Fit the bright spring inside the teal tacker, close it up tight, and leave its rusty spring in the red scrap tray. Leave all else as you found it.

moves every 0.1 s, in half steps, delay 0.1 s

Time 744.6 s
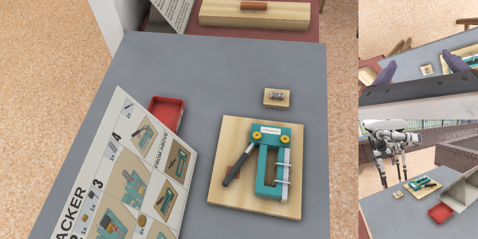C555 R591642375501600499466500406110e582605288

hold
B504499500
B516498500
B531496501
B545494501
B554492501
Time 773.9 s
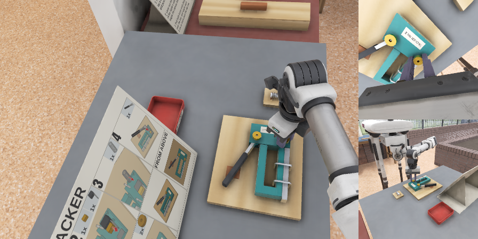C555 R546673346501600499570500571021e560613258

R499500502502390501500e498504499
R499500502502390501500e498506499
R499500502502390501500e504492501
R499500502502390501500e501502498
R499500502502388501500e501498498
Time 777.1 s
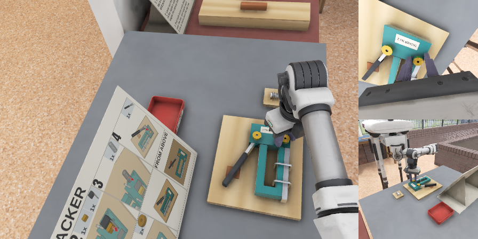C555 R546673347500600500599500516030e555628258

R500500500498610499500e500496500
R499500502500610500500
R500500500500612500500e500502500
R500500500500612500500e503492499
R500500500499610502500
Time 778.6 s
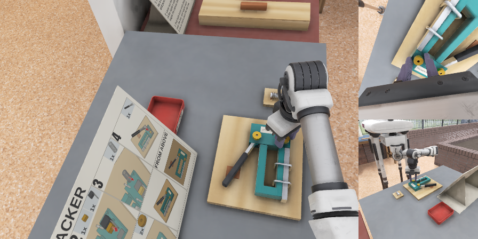C555 R546673347500600501415500448030e554633258

R500500500500500500471
hold
hold
hold
hold
hold
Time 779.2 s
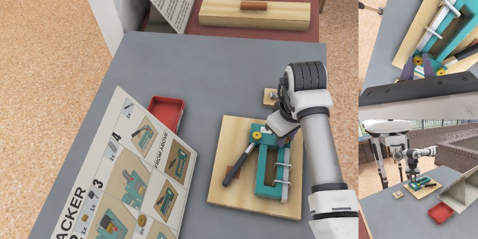C555 R546673347500600501415500448021e554633258

R500500500500498500500
R500500500500464500500
R500500500500420500500
R500500500500396500500e511460495
R500500500500390500500
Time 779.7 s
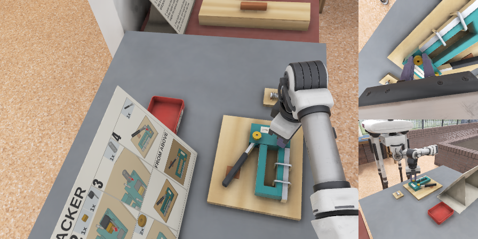C555 R546673347500600500439500420021e555630258

R500500500500390500500
R500500500501390498500
R500500500501390498500
R500498500500390500500
R500498500502388501500
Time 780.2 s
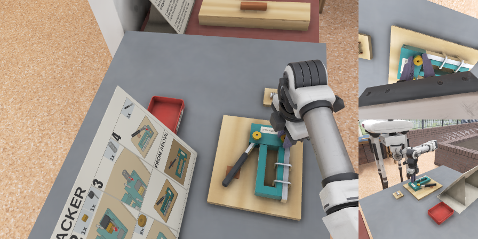C555 R546673346500600500544499410021e558618257

R500498500502388501500
R500498500502390501500e508480503
R500498500502390501500e504492501
R500498500502390501500e498508499
R499498502502390501500
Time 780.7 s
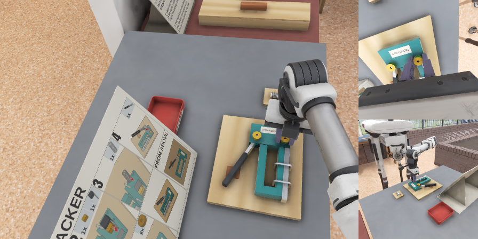C555 R546673346500600499599500489021e560613257

R499498502502390501500e500500500
R500498500502388501500e501500498
R500498500502388501500e497510498
R500498500502390501500e501500498
R499496502502390501500e503494499
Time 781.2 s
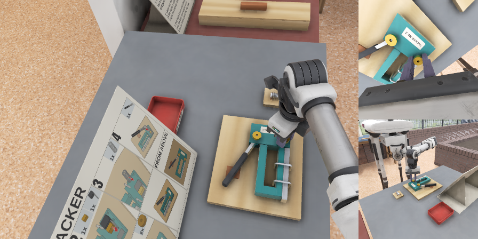C555 R546673346500600500570500572021e560613257

R500496500502390501500e502498501
R500496500502390501500e500502500
R500496500502390501500e500502500
R500496500502388501500e504490501
R500498500501388498500e500500500
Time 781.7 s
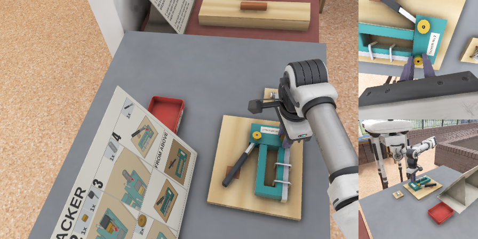C555 R546672347500600500477500597021e560613257

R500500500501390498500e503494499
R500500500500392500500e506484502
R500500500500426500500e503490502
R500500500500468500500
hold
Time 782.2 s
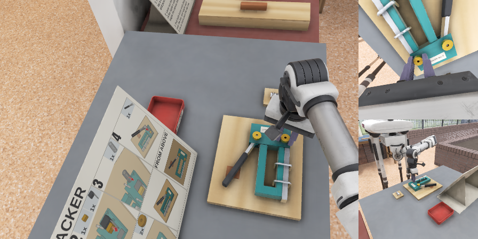C555 R546672347500600500413500549021e561611258

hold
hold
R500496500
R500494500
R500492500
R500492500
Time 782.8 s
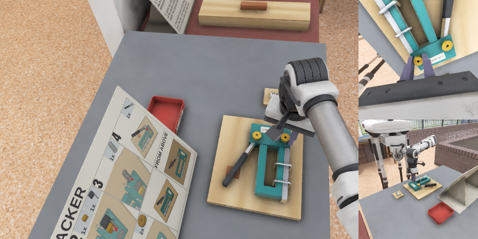C555 R546671347500600500412500548021e561610258

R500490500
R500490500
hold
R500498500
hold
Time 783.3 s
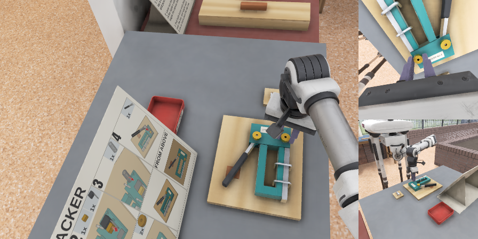C555 R546669347500600500412500548021e562609258

hold
R495484504
R486470510
R464474524500498500500
R445492538500496500500
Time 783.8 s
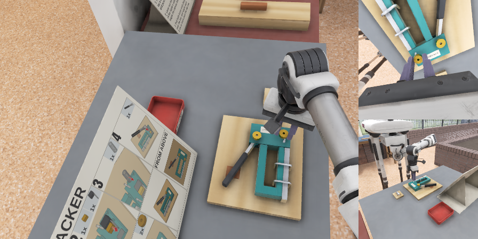C555 R544666348500600500412500548021e562608259

R430500547e461506554
R427500547500496500500e460510555
R429500548e464510558
R431504545501496503500e468510555
R444520537e474516543
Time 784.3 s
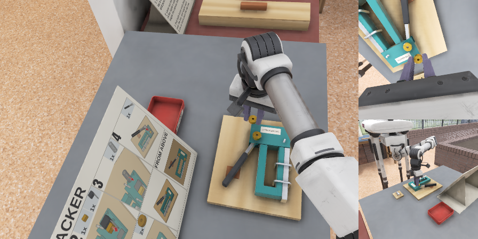C555 R526665360501600500411501545021e552609272

R460534526e480518530
R481546514
R492550504
R500542500
R500528500500500500512
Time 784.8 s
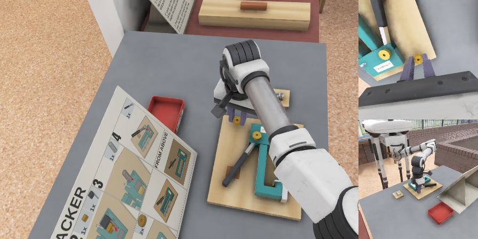C555 R519675365500600500410500544021e547614279

R500514500
hold
hold
hold
hold
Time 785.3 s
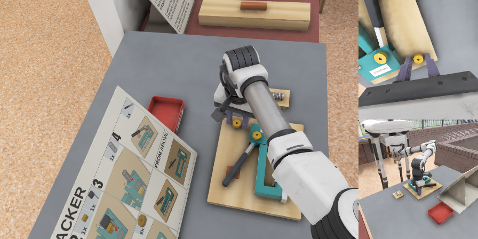C555 R519678365500600500410500544033e547616279

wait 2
R500486500
R500470500
R500458500
R501456498500502500504
R503462495500522500500
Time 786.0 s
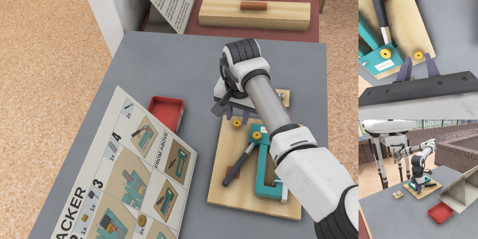C555 R519672365500600500410500544033e548613279

R507472493500546500500
R507484493500574500500
R506494492498596499500
R506498492498608499500e491534492
R506500492500610500500e491536492
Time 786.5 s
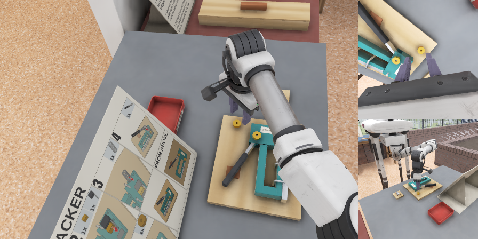C555 R520666363500600500460500592037e548616277

R506500492500610500500e494532491
R507500490499610502500e496528492
R507500490499610502500
R508500488498610499500
R509502490498610499500e506494492
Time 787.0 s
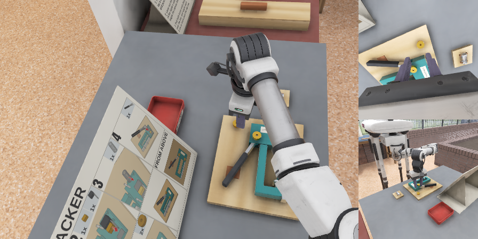C555 R522666360500600500556500583037e547623274

R508500491500610500500e507492490
R507498490499610502500
R507500490500610500500e505500489
R507502490500610500500e508494488
R509500490498610499500
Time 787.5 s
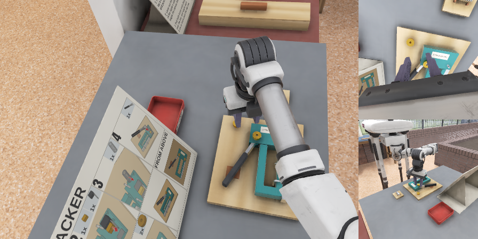C555 R524666357500600500600500497037e548622271

R509500490498610499500e506496492
R507500490500610500500e508492488
R508500488499610502500
R507500490500610500500e505502489
R507502490498610499500e507494490
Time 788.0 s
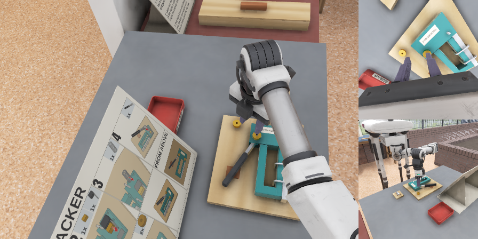C555 R526666355500600500560500420037e549623269

R507500490498610499500
R508500491499610502500e506498492
R507500490500610500500e508496488
R508500488500610500500
R507500490500608500500e507498490
